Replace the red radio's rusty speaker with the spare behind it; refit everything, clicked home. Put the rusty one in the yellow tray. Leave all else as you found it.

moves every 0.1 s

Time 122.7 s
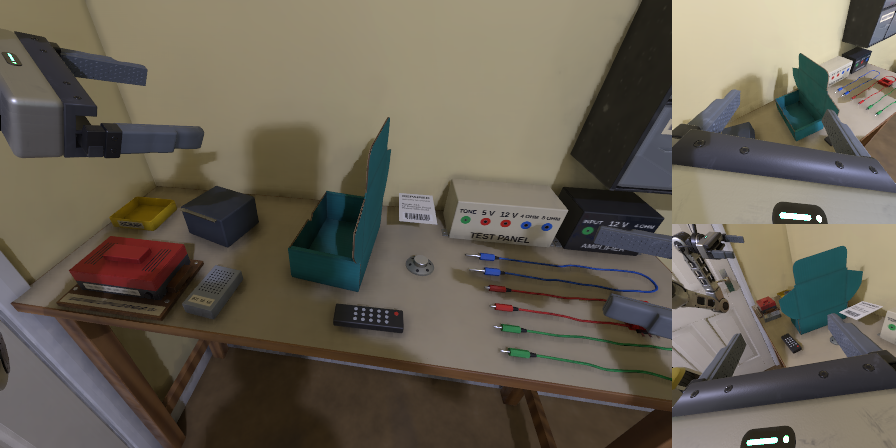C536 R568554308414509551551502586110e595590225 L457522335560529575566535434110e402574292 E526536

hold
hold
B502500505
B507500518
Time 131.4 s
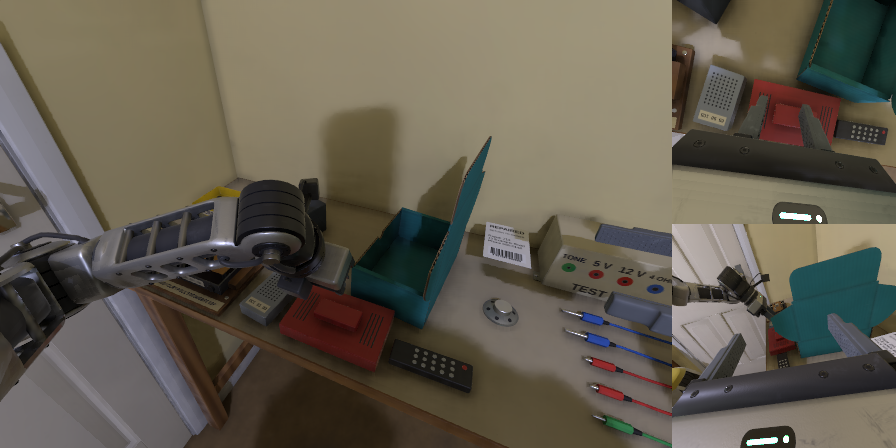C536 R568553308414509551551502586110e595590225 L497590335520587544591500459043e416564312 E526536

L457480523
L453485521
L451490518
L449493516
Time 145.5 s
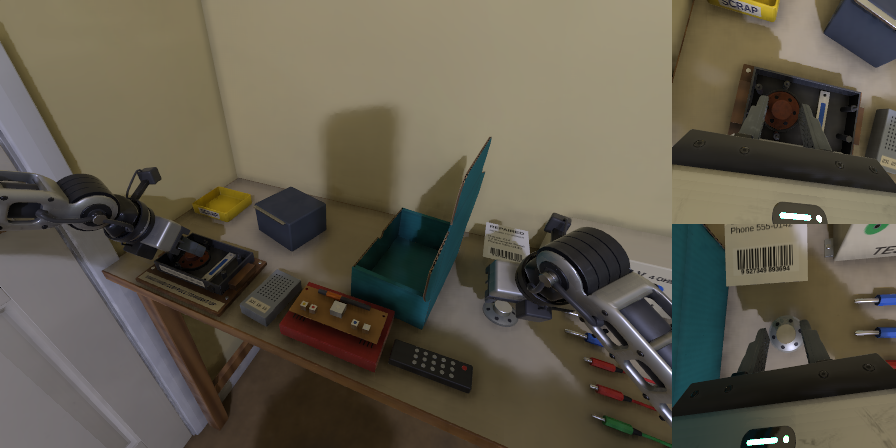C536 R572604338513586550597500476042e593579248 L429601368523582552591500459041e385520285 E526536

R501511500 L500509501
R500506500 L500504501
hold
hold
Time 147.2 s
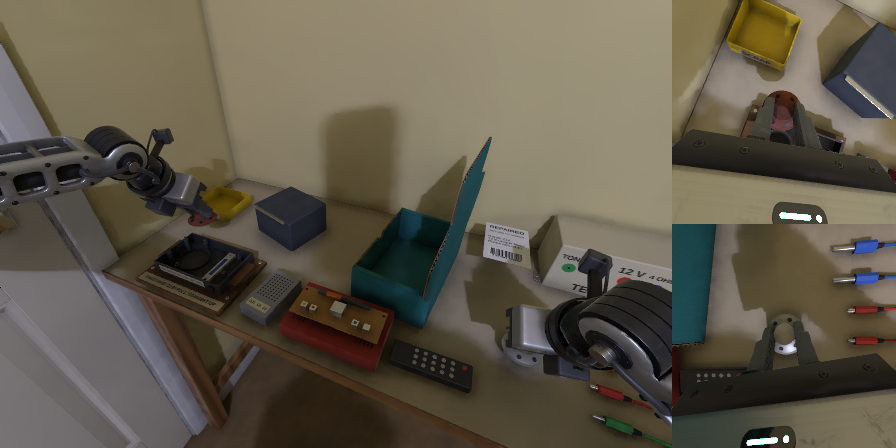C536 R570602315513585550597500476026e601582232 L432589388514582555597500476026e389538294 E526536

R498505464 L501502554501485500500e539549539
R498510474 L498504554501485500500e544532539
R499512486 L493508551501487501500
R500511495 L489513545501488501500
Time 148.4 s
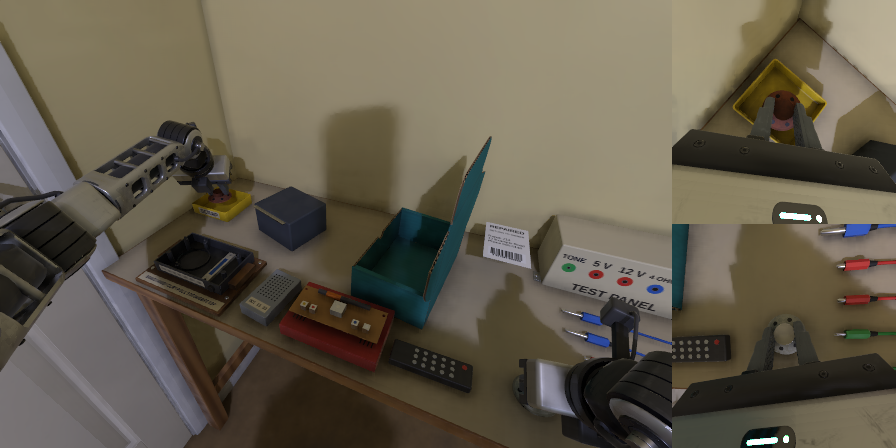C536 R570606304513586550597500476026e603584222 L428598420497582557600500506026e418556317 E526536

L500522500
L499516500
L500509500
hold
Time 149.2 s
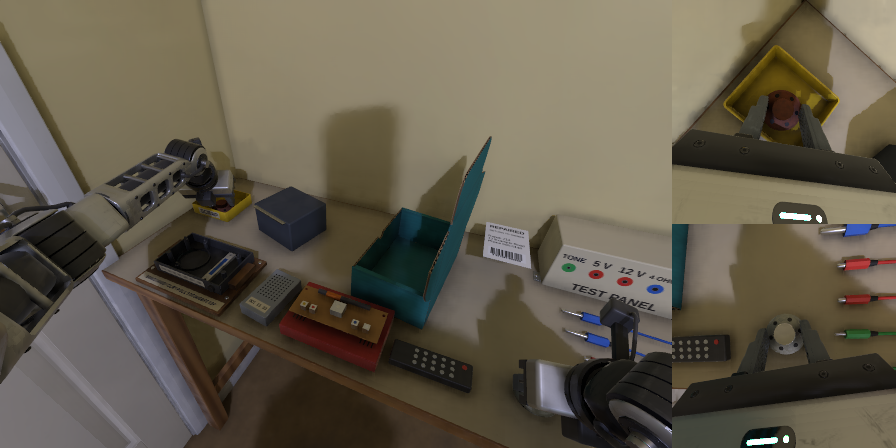C536 R570607303513586550597500476042e603584222 L428606420496582558600500506042e419558317 E526536

hold
R500493500500499501500 L500493500
R501481500501499502500 L500482500
R510474500501498504500 L505471496500502500500
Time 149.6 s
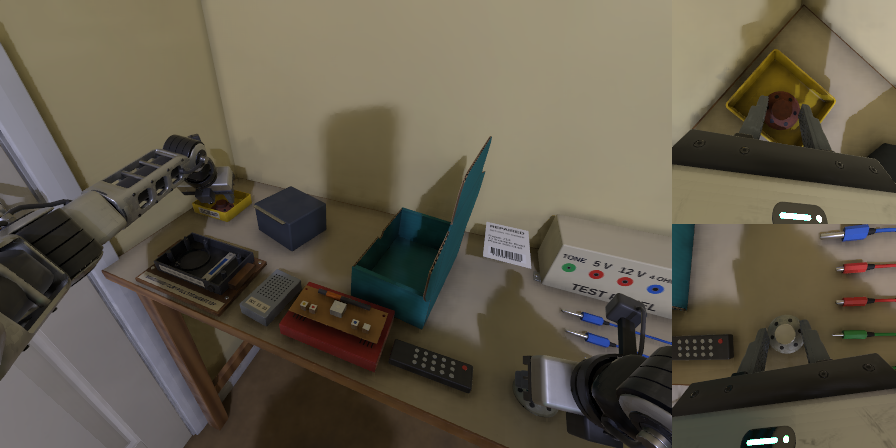C536 R570603303511586551597501476042e604583222 L428602420497582558600500506042e418557317 E526536

R522477499502497506500 L513464489499505500500
R535484498503495508500 L522463482500506500500
R545490497503494511500 L530466476501507500500
R549492497503494512500 L535471471501508500500
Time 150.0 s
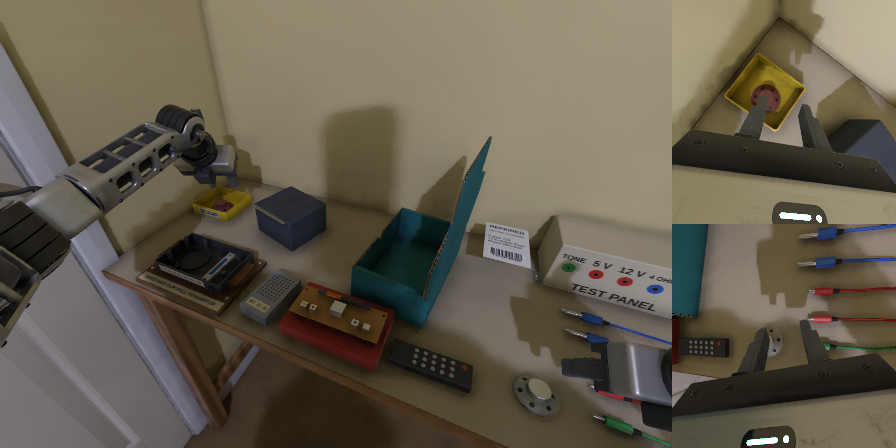C536 R584595303497584554598514483042e612576212 L437587413501581558600500498042e411553314 E526536

R549492497504494511500e512483467 L537474469502509500500
R543492497504495509500 L537477468503509500500
R532493498502497506500 L538479468503509500500
R519495499501499503500 L539480467502510500500
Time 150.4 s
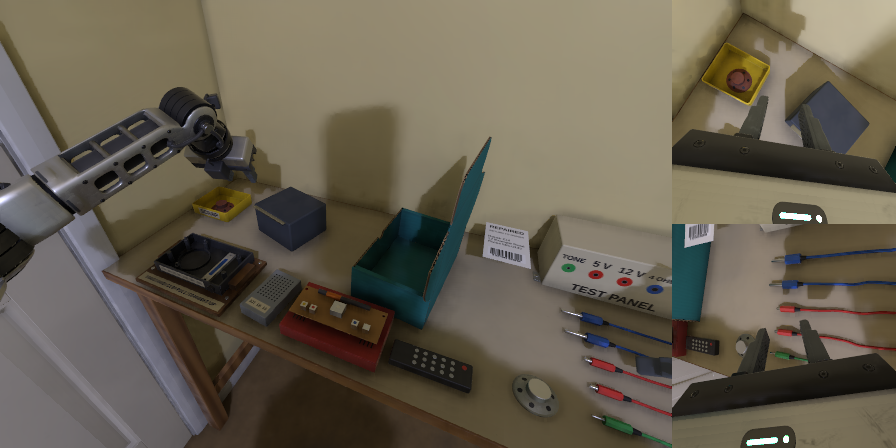C536 R602592302482580557596528491042e616570202 L453576399508579561599501485042e405551310 E526536

L539481467501510499500
L539481466502510499500
L540482465502510499500
L540483465501510499500
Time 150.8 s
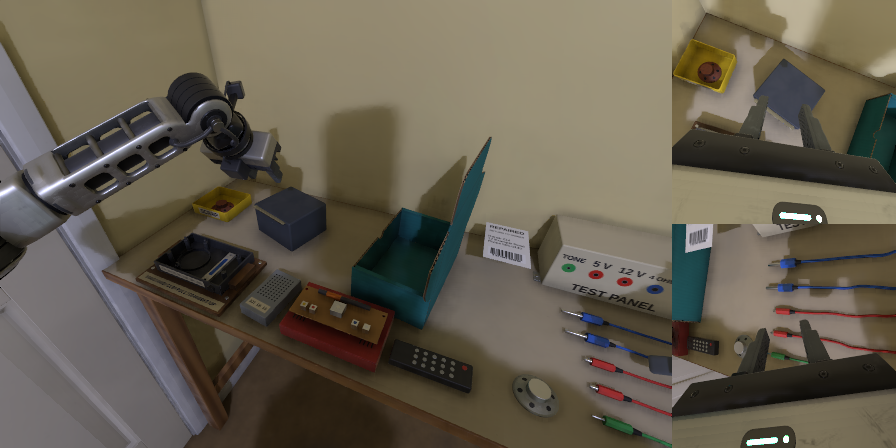C536 R604592301482580557595528491042e617569201 L470568384518577562596501470042e405550310 E526536

R500500500 L539483465501510499500
L539483464502511499500
L539484464502511500500
L539485464501511500500
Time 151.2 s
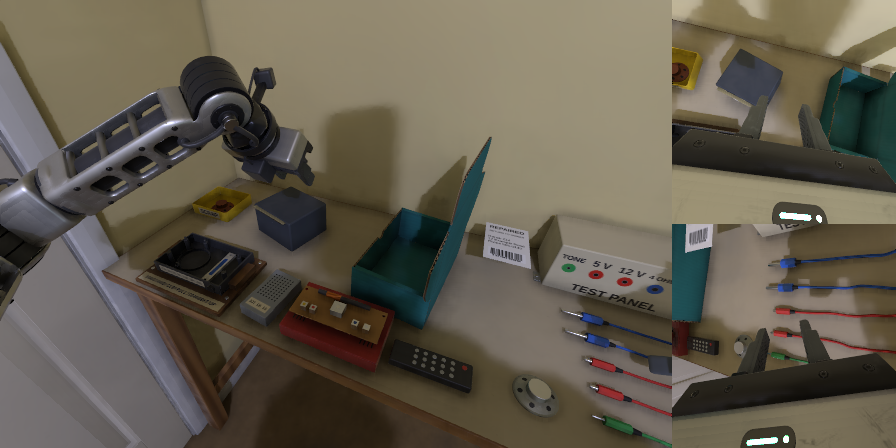C536 R604592301482580557596528491042e617569201 L486561368528575560590502456042e410551314 E526536

L539486463501511499500
L539487463501511499500
L539487463500510499500
L539488462500510499500
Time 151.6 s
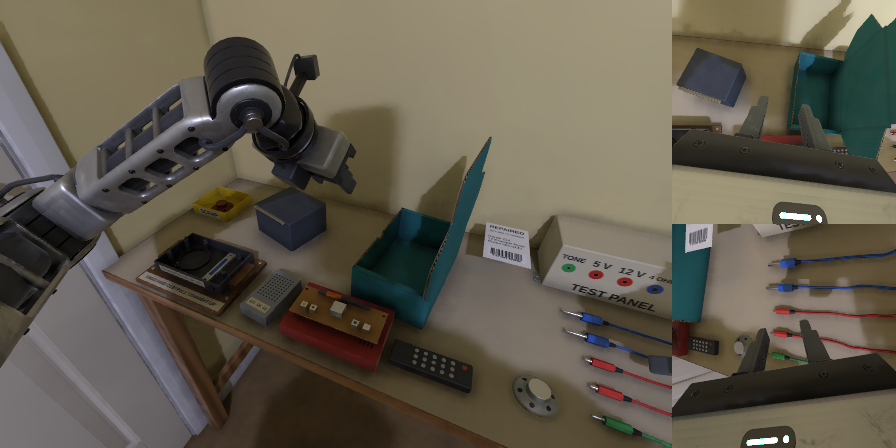C536 R604592301482580557596528491042e617569201 L503555352538574556582501443042e421552320 E526536

L539490462500511499500
L540492462500511500500
L541494462500511500500
L541496462500511500500e535488511
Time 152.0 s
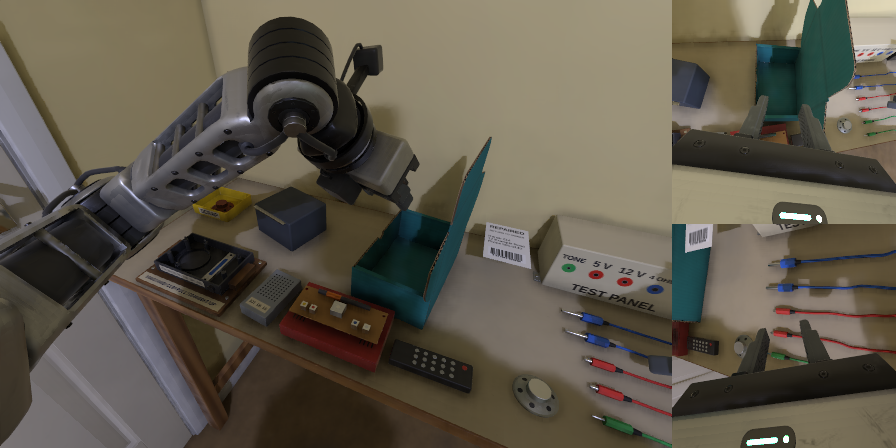C536 R604592301482580557596528491042e617569201 L520551336547573549572502430042e438552325 E526536

L540499463500510500500e536486508
L541503464499510500500
L542508465498510501500
L541514467498510502500
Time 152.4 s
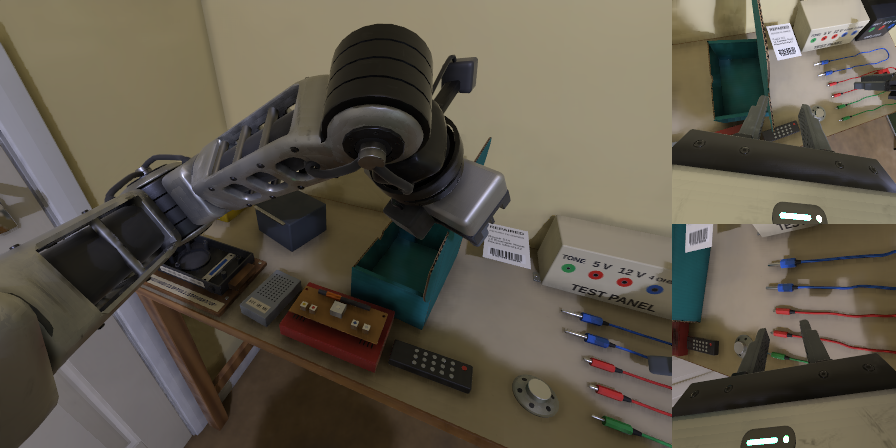C536 R604592301482580557596528491042e617569201 L536552322553574542562501421042e455549328 E526536

L540520470498510502500
L539527474497510503500
L537534478497510504500
L533539482497509505500
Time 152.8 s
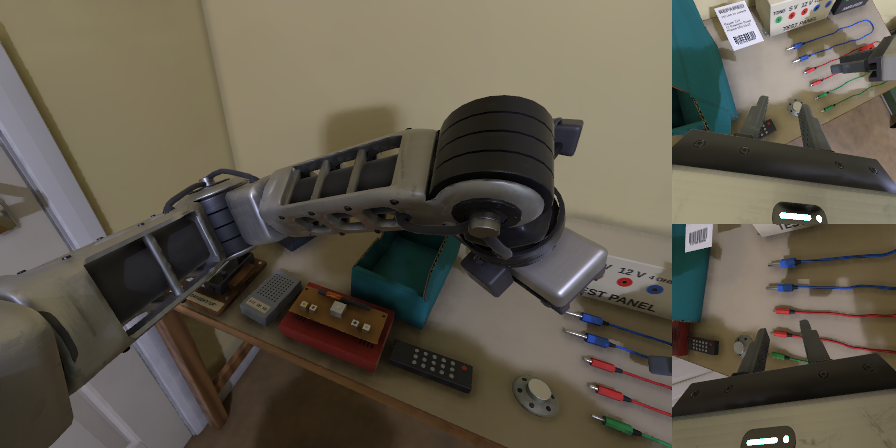C536 R604592301482580557596528491042e617569201 L553562310554578532549501413042e470552325 E526536

L529543486496509506500
L525547490496509506500
L522550493497509506500
L517549496498508505500
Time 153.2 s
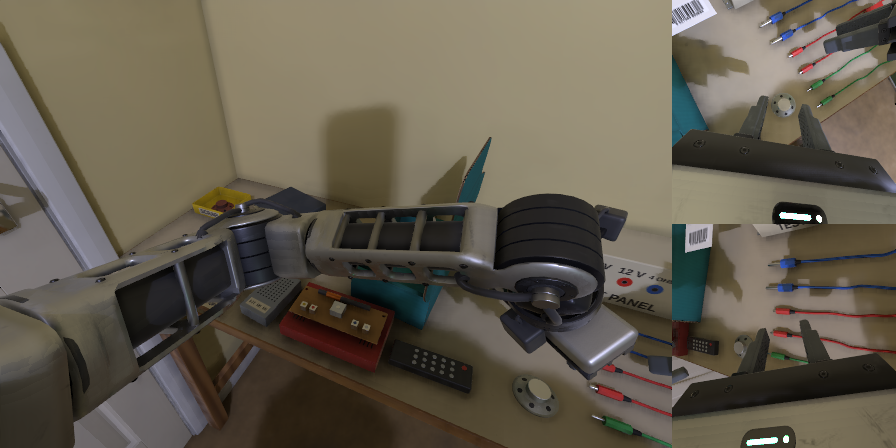C536 R604592301482580557596528491042e617569201 L567584303550585520536501407042e477559320 E526536

L512546498499507502500
L507538500499505500500
L503525501499503500500
L501513501500502500500
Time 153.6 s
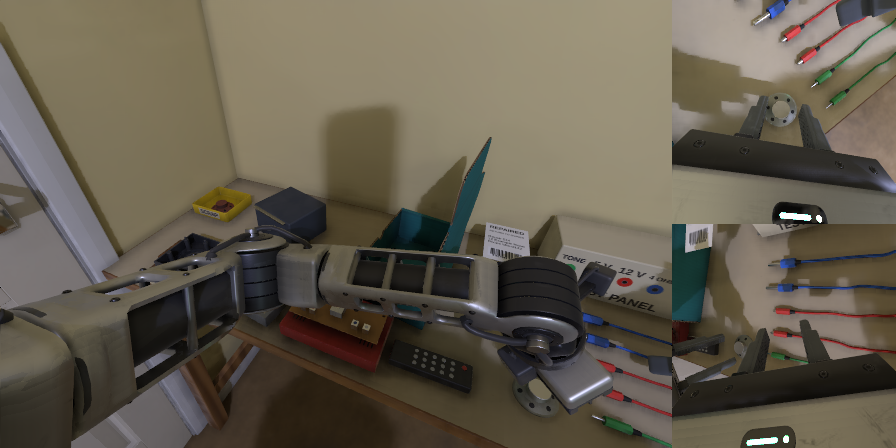C536 R604592301482580557596528491042e617569201 L570600303549586514528500404042e476566317 E526536

hold
hold
L500500500
hold
L500504500
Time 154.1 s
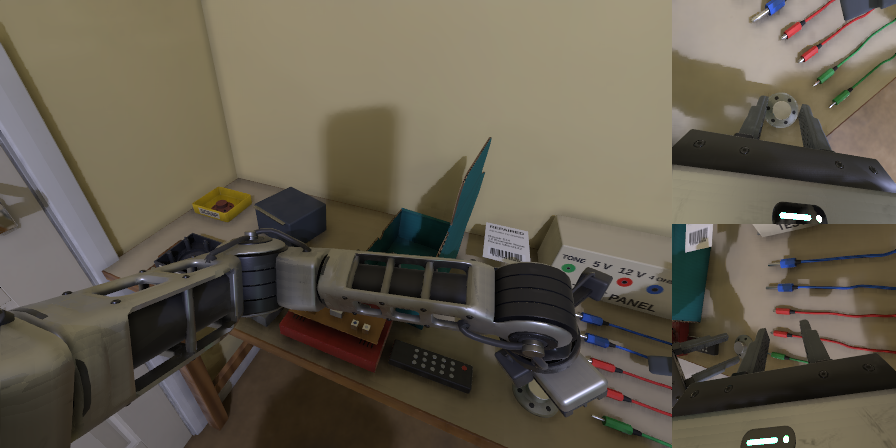C536 R604592301482580557595528491042e617569201 L571601303549586514528500404042e476566317 E526536

L500511500
L499514500
L499513500
L500508500
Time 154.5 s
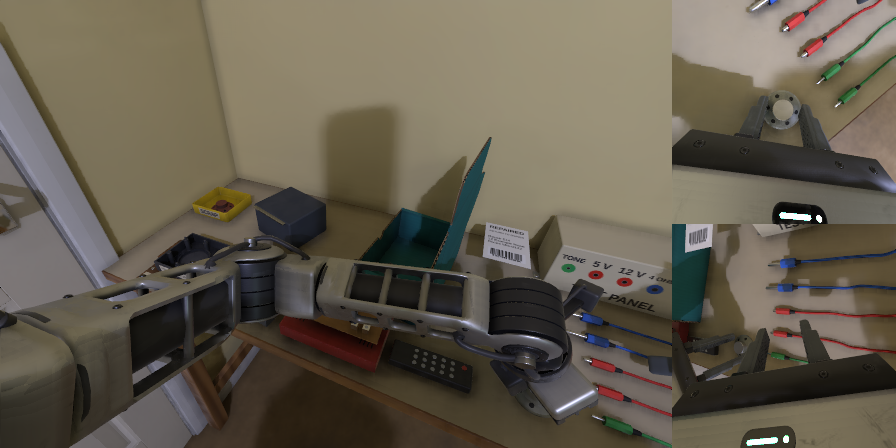C536 R604592301482580557595528491042e617569201 L570606303549586514528500404042e475568316 E526536

L500504500
hold
L500500500
L500499500500500500460
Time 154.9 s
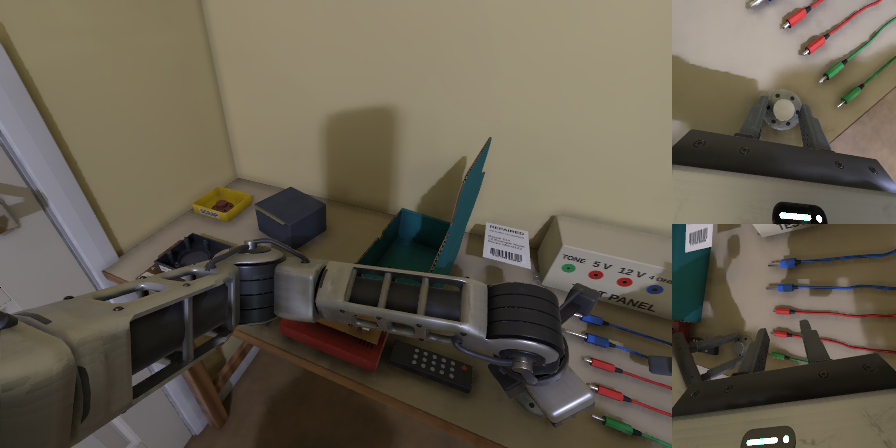C536 R604592301482580557595528491042e617569201 L570607303549586514528500404042e475569316 E526536

L500499500500500500460
L500500500500500500470
hold
L500498500
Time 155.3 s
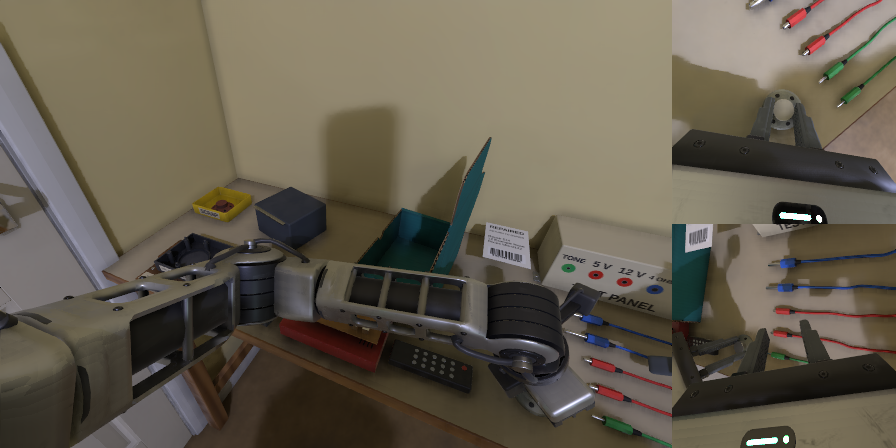C536 R604592301482580557595528491042e617569201 L570607303549586514528500404026e475569316 E526536

L500485500500499500500
L499469501500498500500
L495457502500496500500
L491451503500495500500
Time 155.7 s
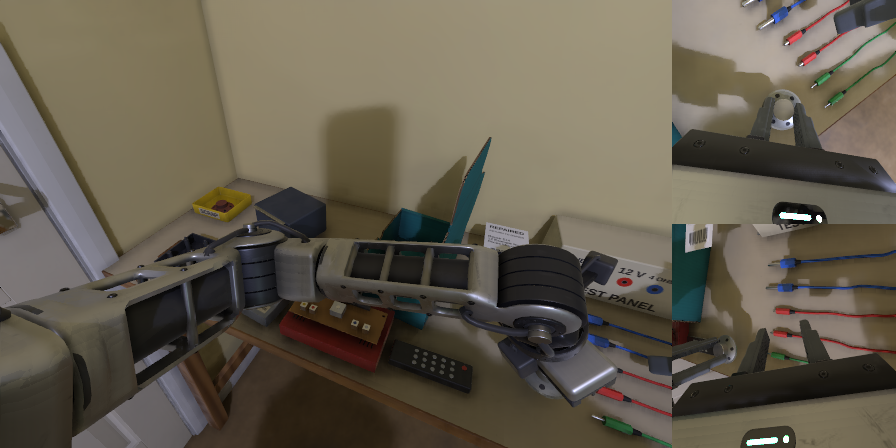C536 R604592301482580557595528491042e617569201 L569593303549586516532500405026e476564318 E526536

L486448505500494499500
L483449507501494497500
L479451509502494496500
L476453510503494495500
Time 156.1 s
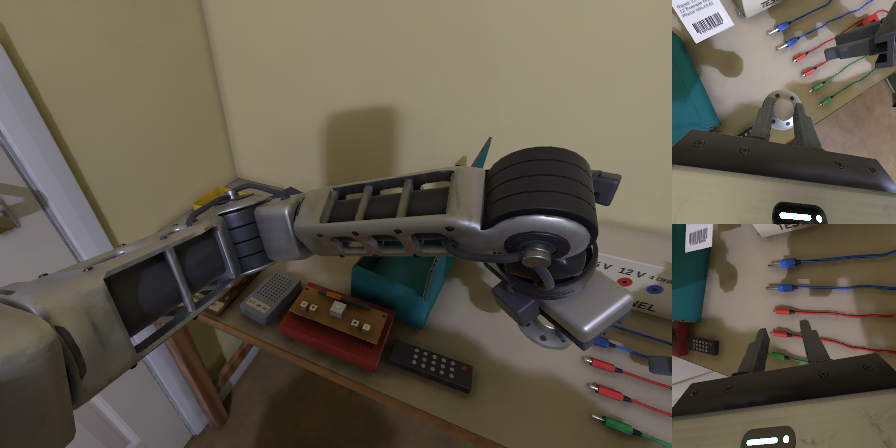C536 R604592301482580557595528491042e617569201 L561571307551583522540500408026e474555323 E526536

L472456512503493494500
L468459514502493494500
L465463516502493495500
L462467518503493496500
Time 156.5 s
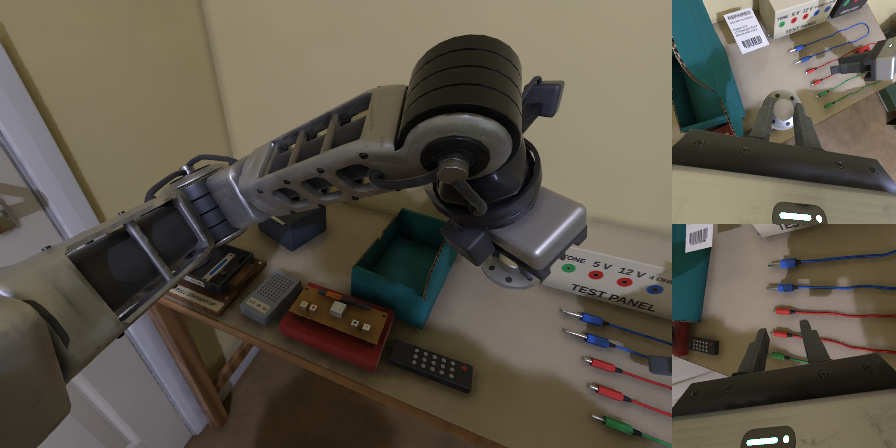C536 R604592301482580557595528491042e617569201 L547553313555577531549500413026e464548327 E526536

L458472520502493497500e461480507
L455478522501493498500e453482505
L454486524501493498500
L453493526501493499500
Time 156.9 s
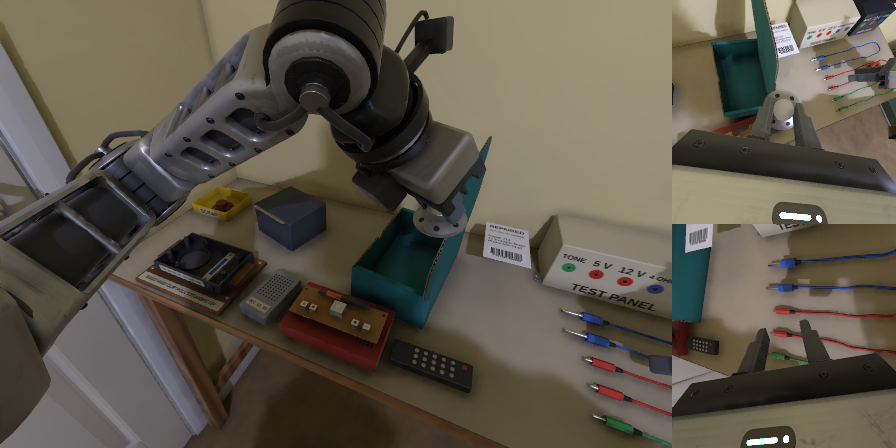C536 R604591301482580557595528491042e617569201 L527545322555575538558500419026e445542328 E526536

L453501527500492501500
L453507527499492502500
L454512527499492502500
L454515527499493502500
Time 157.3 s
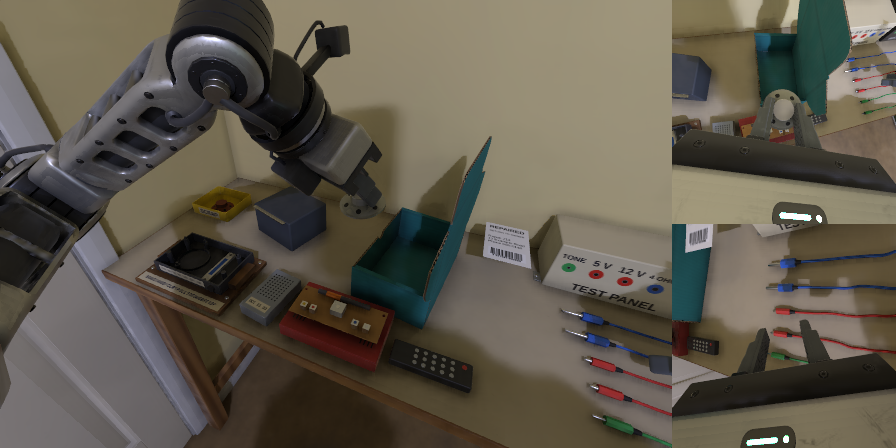C536 R604591301482580557595528491042e617569201 L507548334548576544567500426026e423544323 E526536

L454518526498493502500
L455520525498492502500
L456521525498492502500
L456521524498493502500
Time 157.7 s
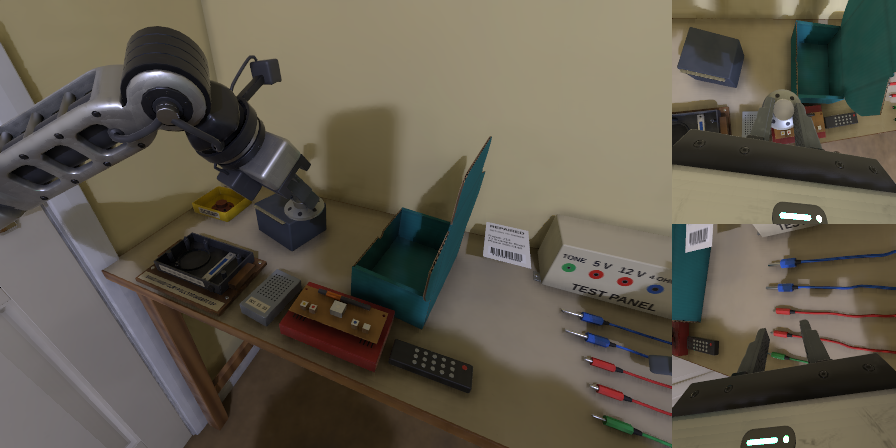C536 R604591301482580557595528491042e617569201 L488557345541579546575500434026e402544309 E526536

L455522523498493502500
L454522523498492502500
L454521522497493502500
L453519521497493502500
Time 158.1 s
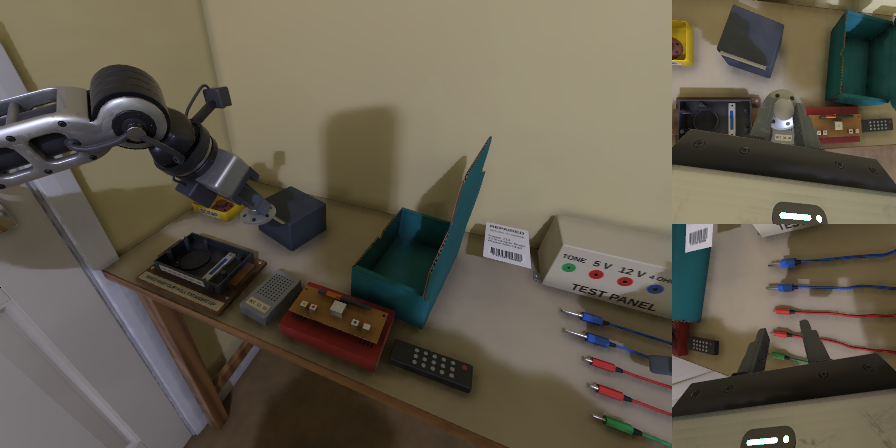C536 R604591301482580557595528491042e617569201 L468566355534582547581499442026e389534294 E526536

L453519520498493502500
L452519519498493502500
L452519518498493502500
L453521517498494502500
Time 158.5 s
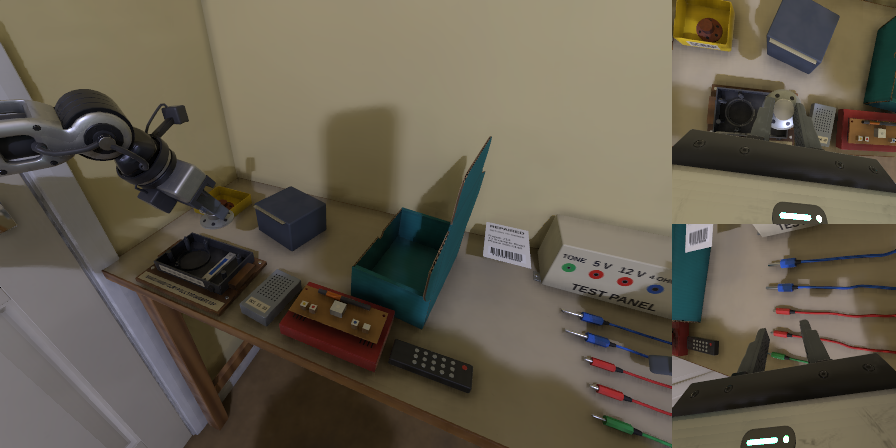C536 R604591301482580557595528491042e617569201 L447575363527584547587500450026e384524284 E526536

L455525515497494502500
L458530513497494502500
L468534510498495501500
L479534506500496500500
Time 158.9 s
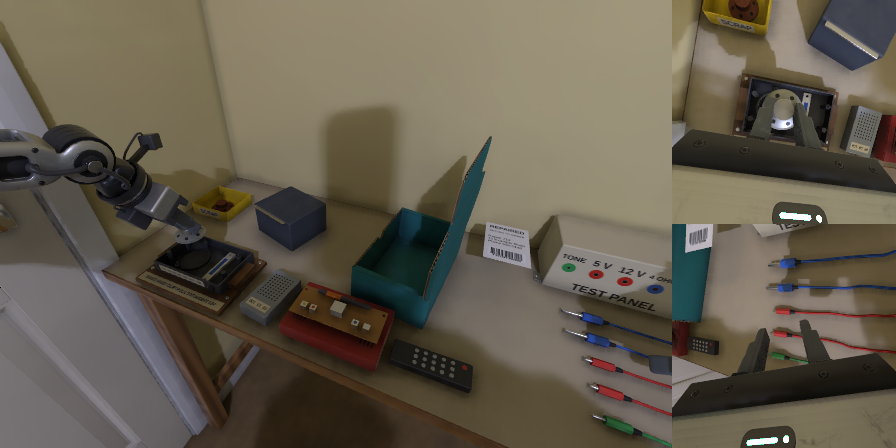C536 R604591301482580557595528491042e617569201 L431588368522586546590500457026e384521283 E526536

L490526503500497500500
L496515501
L499507500
hold
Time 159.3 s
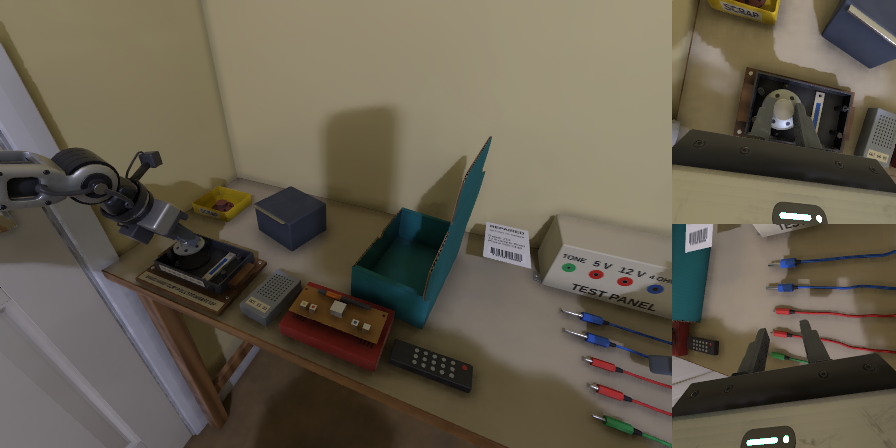C536 R604591301482580557595528491042e617569201 L429594368521586546591500459026e384523284 E526536

hold
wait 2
L501506499503500499500
L501513499505500498500
L500516500505500498500
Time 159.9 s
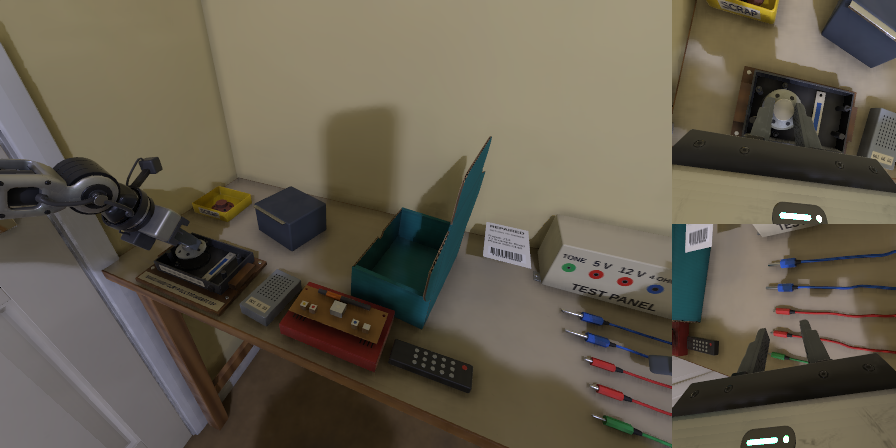C536 R604591301482580557595528491042e617569201 L430597368522584549591500459026e384522284 E526536

L499514501504500498500
L500512500
L500508499
L500504499
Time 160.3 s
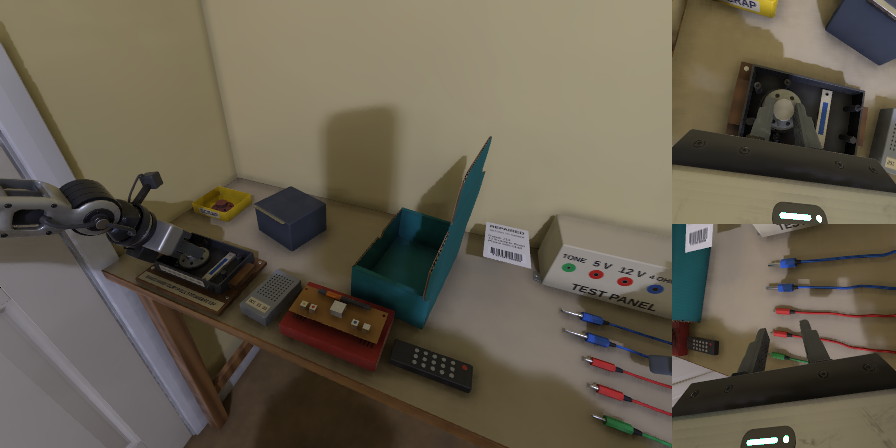C536 R604591301482580557595528491042e617569201 L430602368524582552591500459026e384523284 E526536

L499502499498500501500
L499503499495500503500
L501503501494500503500
hold
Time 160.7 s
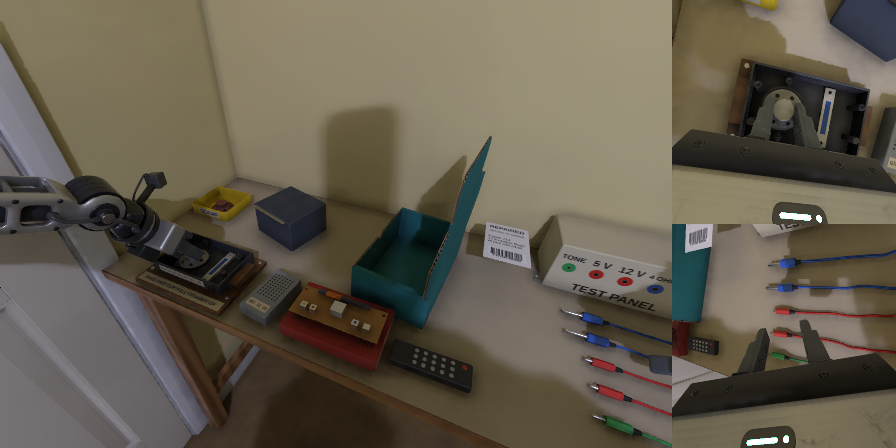C536 R604591301482580557595528491042e617569201 L429603368521585548591500459026e385525286 E526536

L501501500499500500500
hold
hold
L500501500499500500516
hold
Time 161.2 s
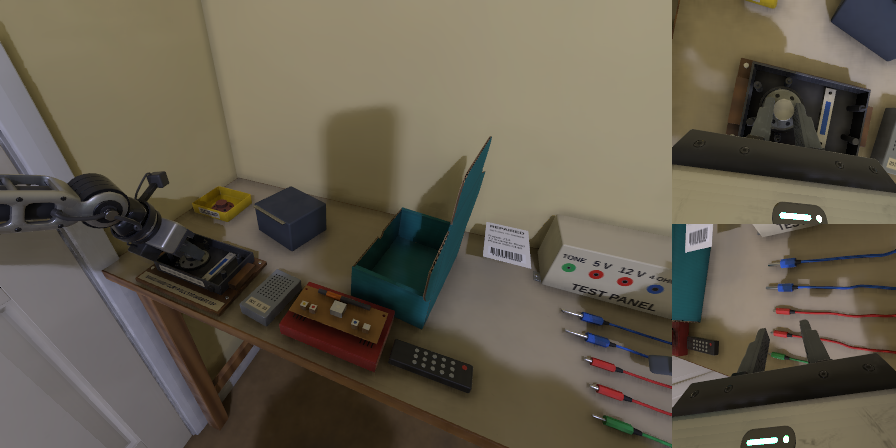C536 R604591301482580557595528491042e617569201 L429603368521586547591500459026e385526286 E526536

hold
hold
L500495500
L501486500
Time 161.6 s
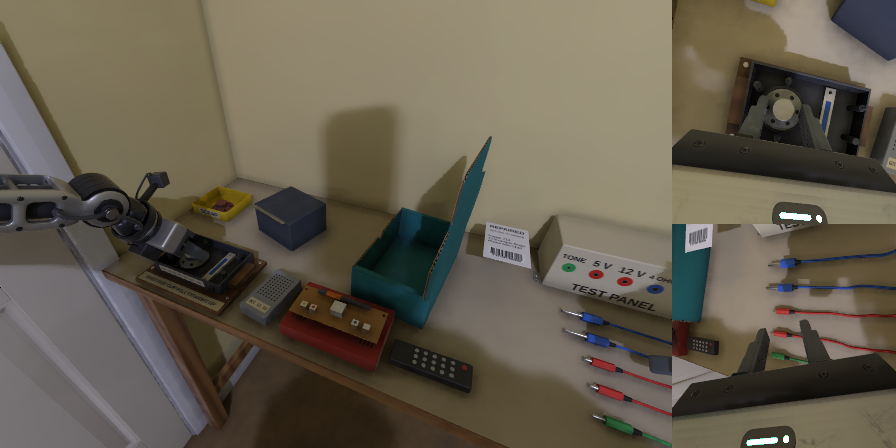C536 R604591301482580557595528491042e617569201 L430603368521586546591500459042e385526286 E526536

L506482498500500500488
L515484494
L524492491
L530502489
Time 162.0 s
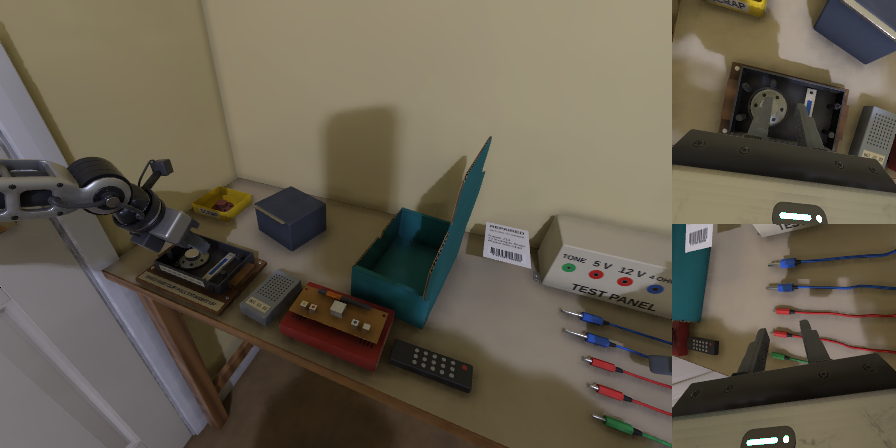C536 R604591301482580557596528491042e617569201 L435597366521586546591500459030e385525285 E526536

L527510490
L518514493
L509511496
L503506498
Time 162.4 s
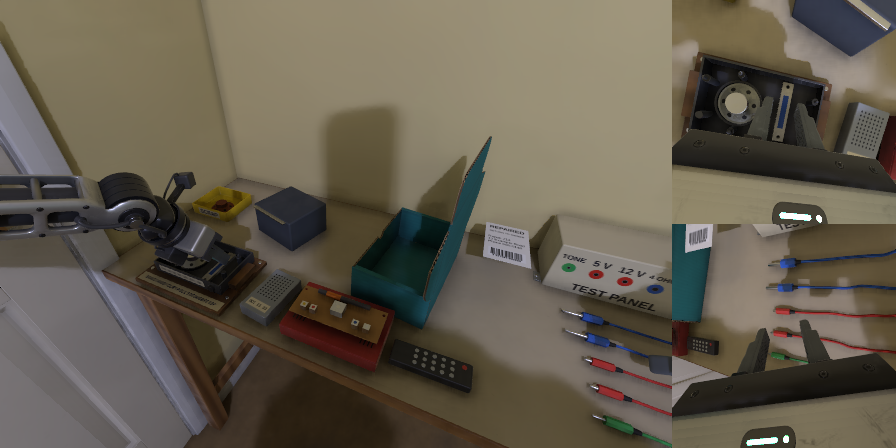C536 R604591301482580557596528491042e617569201 L444601363521586546591500459030e386529288 E526536

hold
L500500500
hold
L500502501
L500507500
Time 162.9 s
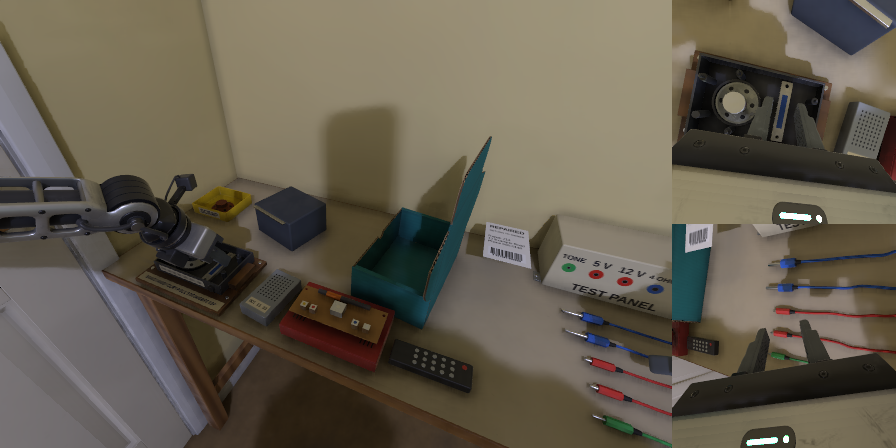C536 R604591301482580557595528491042e617569201 L444602363521586546591500459030e386529289 E526536

L500510499
L501508500
L501505500
L500503500
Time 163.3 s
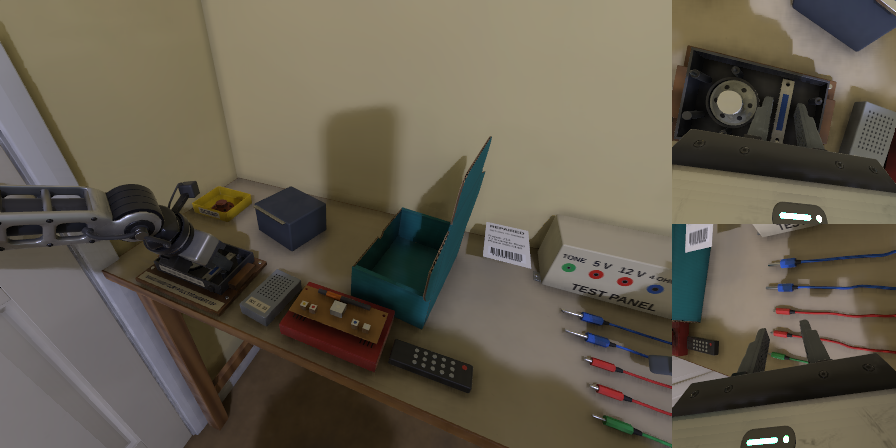C536 R604591301482580557595528491042e617569201 L444605363521586546591500459030e386531289 E526536

hold
hold
L500500500500499500470
hold
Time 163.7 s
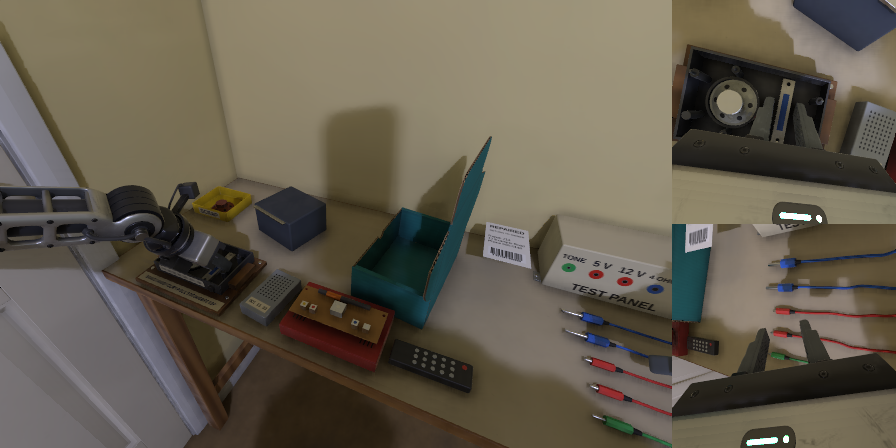C536 R604591301482580557595528491042e617569201 L444605363521586547592500460015e386531290 E526536

hold
hold
L500499500
L498492501
L495485502
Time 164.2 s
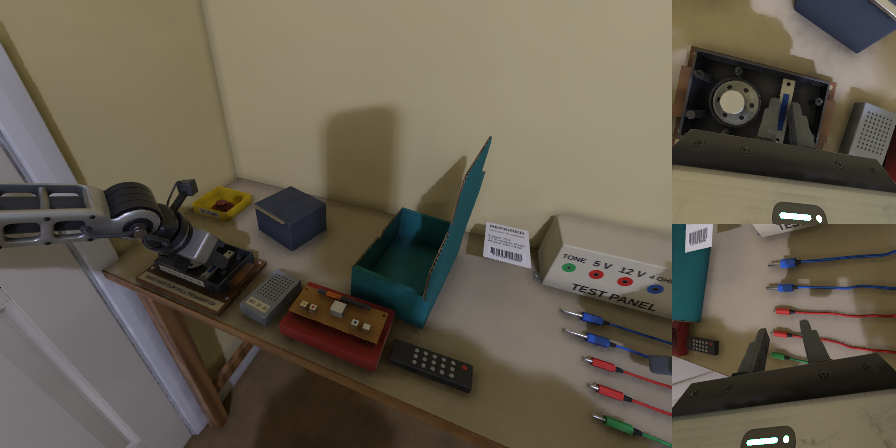C536 R604591301482580557595528491042e617569201 L444603363520586547592500460015e386530289 E526536

L487479506
L478478510500501500500
L474484512
L474492512
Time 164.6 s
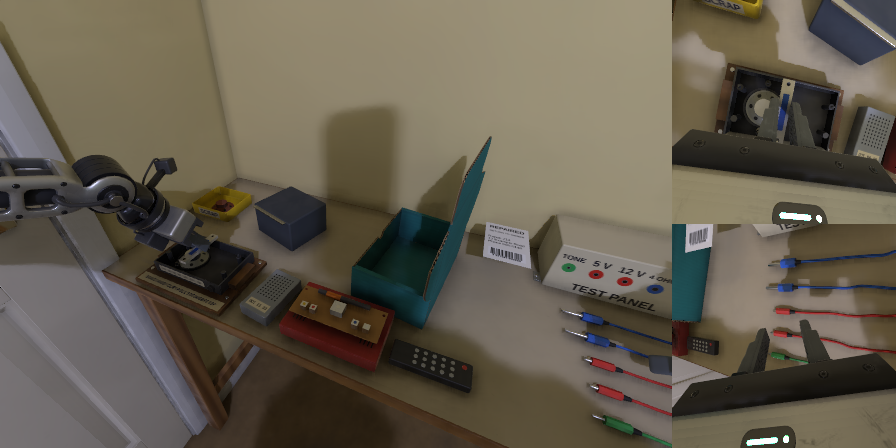C536 R604591301482580557595528491042e617569201 L434596367521586546591500459015e385525286 E526536

L480501509
L488507505
L495507502
L498503501
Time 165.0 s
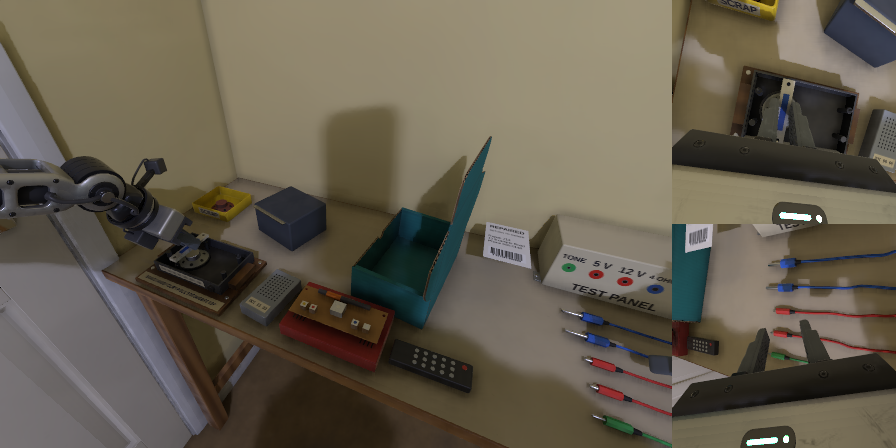C536 R604591301482580557595528491042e617569201 L430598369521586546591500459015e385524285 E526536

hold
hold
L500504500
L500508500
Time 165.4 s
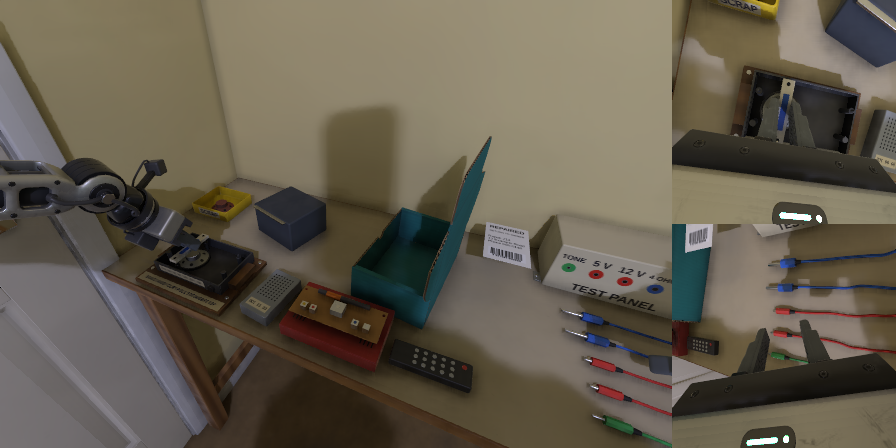C536 R604591301482580557595528491042e617569201 L430599369521586546591500459015e385525286 E526536

L500509500
L500508500
L500508500
L500510500
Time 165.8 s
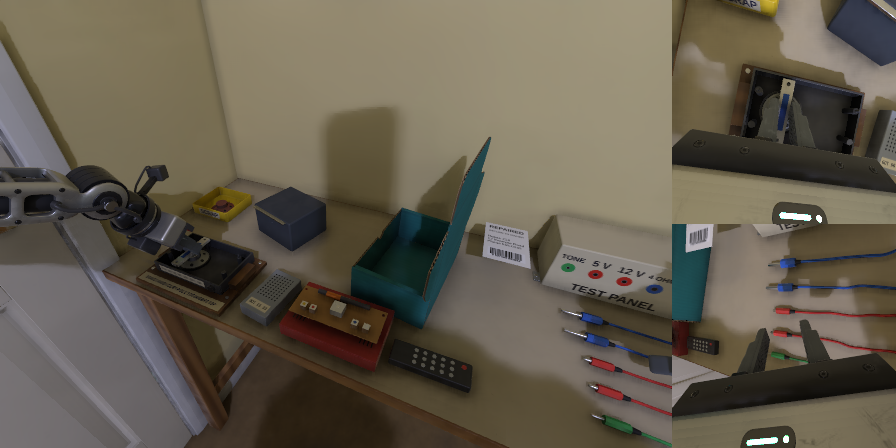C536 R604591302482580557595528491042e617569202 L430600370521586547591500459015e385525287 E526536

L500511500
L500510500
L500504500
L500498500
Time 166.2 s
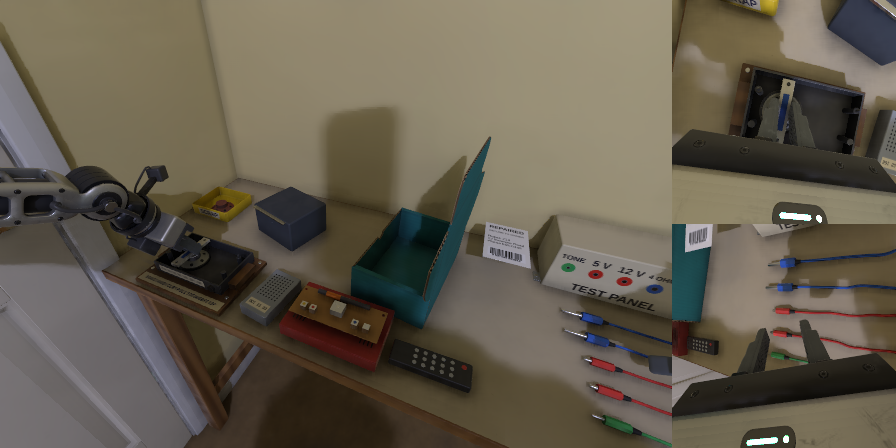C536 R604592301482580557595528491042e617569201 L430601369521586547591500459015e385525286 E526536

L500497500
hold
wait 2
L500497500500500500515
hold
